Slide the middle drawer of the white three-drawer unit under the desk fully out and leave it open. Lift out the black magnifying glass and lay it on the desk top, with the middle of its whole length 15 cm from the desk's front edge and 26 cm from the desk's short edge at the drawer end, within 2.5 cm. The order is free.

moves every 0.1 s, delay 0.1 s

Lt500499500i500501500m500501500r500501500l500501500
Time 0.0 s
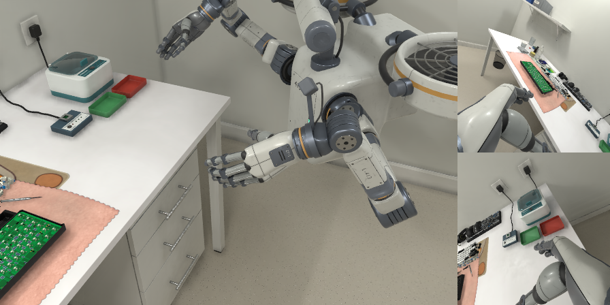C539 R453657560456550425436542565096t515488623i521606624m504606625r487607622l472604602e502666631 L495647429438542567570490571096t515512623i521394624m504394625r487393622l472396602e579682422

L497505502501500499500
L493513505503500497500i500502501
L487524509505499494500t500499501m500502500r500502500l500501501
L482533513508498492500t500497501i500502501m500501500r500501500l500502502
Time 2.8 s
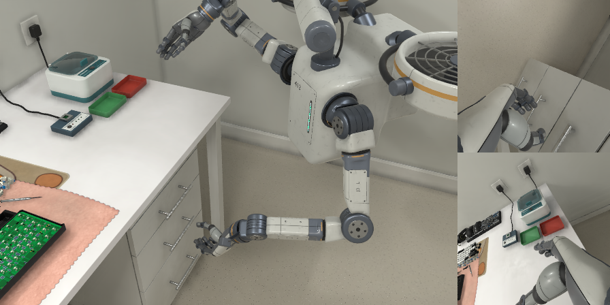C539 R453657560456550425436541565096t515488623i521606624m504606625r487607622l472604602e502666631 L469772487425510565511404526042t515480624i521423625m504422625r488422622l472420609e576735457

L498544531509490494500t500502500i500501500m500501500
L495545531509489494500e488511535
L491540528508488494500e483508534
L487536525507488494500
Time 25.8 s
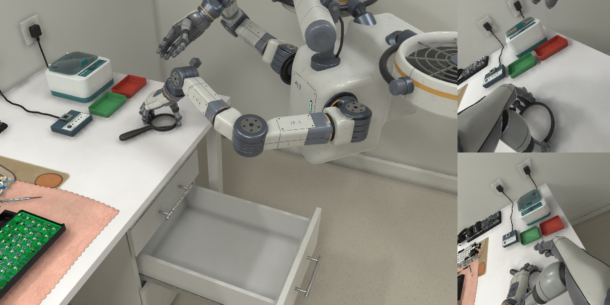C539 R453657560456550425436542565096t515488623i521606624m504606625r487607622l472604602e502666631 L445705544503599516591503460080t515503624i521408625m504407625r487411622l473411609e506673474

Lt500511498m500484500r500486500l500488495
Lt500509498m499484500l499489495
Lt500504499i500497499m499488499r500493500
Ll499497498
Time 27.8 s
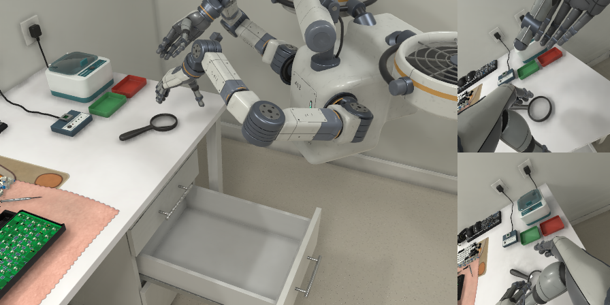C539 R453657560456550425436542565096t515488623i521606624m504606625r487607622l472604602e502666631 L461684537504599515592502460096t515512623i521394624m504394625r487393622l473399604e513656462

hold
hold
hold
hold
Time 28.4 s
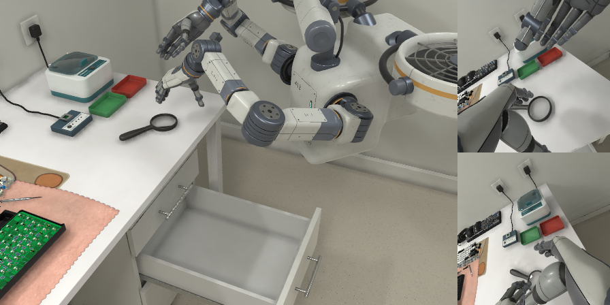C539 R453657560456550425436542565096t515488623i521606624m504606625r487607622l472604602e502666631 L461684537505599515592502460096t515512623i521394624m504394625r487393622l473399604e512656462

hold
hold
hold
hold
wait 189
done
